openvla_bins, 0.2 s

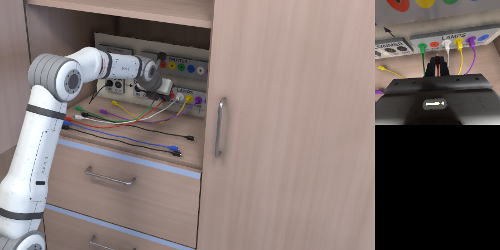R -78 -97 1522, 27 33 90, 91 22 -35, 11. Base. Camera 655, 5 -90 -43

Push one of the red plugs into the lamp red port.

131 124 139 127 123 125 0 128 128 128
